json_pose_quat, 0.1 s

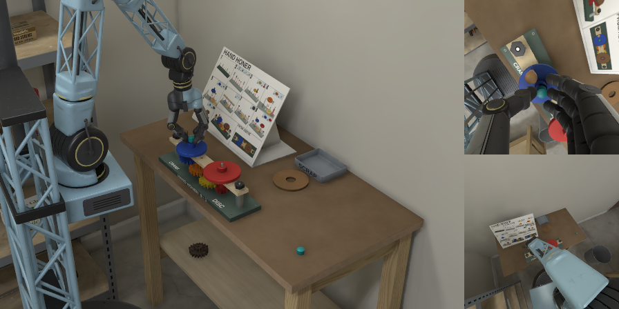R 460 109 148, 9 -3 -100, 91 -40 10, 18, tips 0 -21 176, 30 17 177, 0 20 178, -30 15 178. Base. Camera -333 -1745 1321, 39 76 -53, 89 -46 0
{"arm": {"position": [0.460, 0.109, 0.148], "rotation": [0.039, 0.835, 0.548, 0.029], "gripper": 0.018, "thumb": [0.000, -0.021, 0.176], "index": [0.030, 0.017, 0.177], "middle": [0.000, 0.020, 0.178], "ring": [-0.030, 0.015, 0.178]}, "base": [0.000, 0.000, 0.000]}

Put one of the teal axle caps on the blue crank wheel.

{"arm": {"position": [0.460, 0.109, 0.145], "rotation": [0.039, 0.835, 0.548, 0.030], "gripper": 0.003, "thumb": [0.000, -0.018, 0.175], "index": [0.030, 0.016, 0.177], "middle": [0.000, 0.015, 0.177]}}
